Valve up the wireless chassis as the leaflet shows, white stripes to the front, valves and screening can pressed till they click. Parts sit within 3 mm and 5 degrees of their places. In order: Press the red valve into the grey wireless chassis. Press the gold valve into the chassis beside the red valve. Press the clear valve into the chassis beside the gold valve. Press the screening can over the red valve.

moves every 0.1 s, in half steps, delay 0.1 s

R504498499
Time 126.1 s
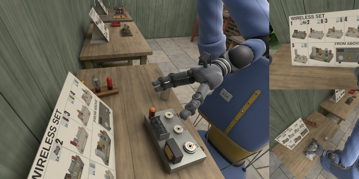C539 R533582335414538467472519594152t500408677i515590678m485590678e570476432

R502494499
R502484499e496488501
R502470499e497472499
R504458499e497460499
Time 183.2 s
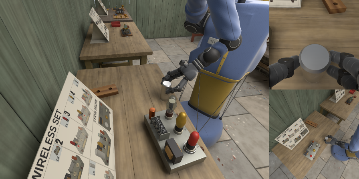C539 R550625405429570495492500600048t500464677i515533679m485535678e569470440

Rt500530489i500479493m500478493
Rt500533487i500476492m500475492
R503490501i500475492m500474493
R504478501
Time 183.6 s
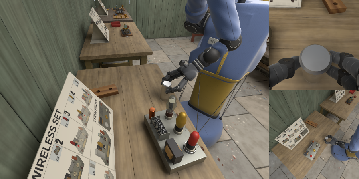C539 R550625405429570495492500600044t500467676i515532678m485534678e569470440

R504466501
R502460499m500474492
R502466499
R502474499
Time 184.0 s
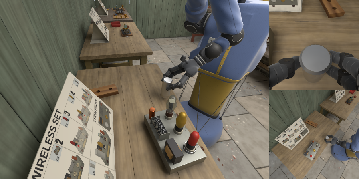C539 R550618405429570494492500600044t500467676i515532678m485534678e568466445

hold
R503494501
hold
hold
R506480492e509488510
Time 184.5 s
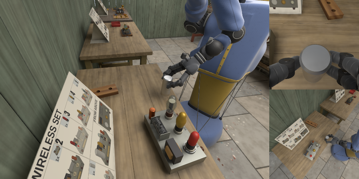C539 R550616405429570494492500600044t500467676i515532678m485534678e568464448

R509460482500496500500
R517442467500486500500
R523434453500476500500
R524432444501464502500
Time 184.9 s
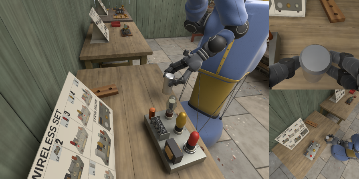C539 R551609401429570491488500599044t500467676i515532678m485534678e570459453

R525434440500456500500e484468564
R525436438500454500500e471472570
R524436436500454500500e459480569
R522442437500452500500e446490567
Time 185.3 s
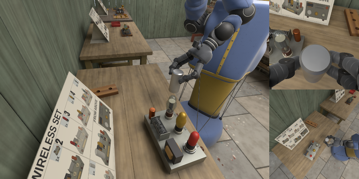C539 R557594387436570469456499590044t500467676i515532678m485534678e566451469

R521444433500452500500e435498566
R518448429500452500500e427510562
R516450424499452498500e419520557
R511458421499452498500e412530548
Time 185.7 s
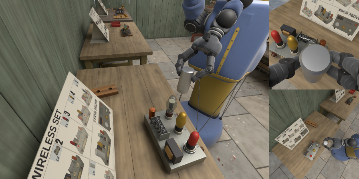C539 R561584373448570452431498573044t500467676i515532678m485534678e557451479

R505468417499452498500e409540537
R498480413500452500500
R493488410500452500500
R489498411499452498500
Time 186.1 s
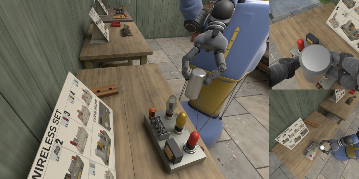C539 R562577355467571438411498545044t500467676i515532678m485534678e541458486

R487504410497452499500e412574500
R483512411497456499500e427570489
R484516415499460498500e442568476
R487520424499470498500e457558469
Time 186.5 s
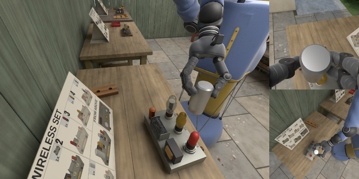C539 R560577336489572431401498514044t500467676i515532678m485534678e526471485

R489522438497482499500
R493522458
R497520476
R501512489
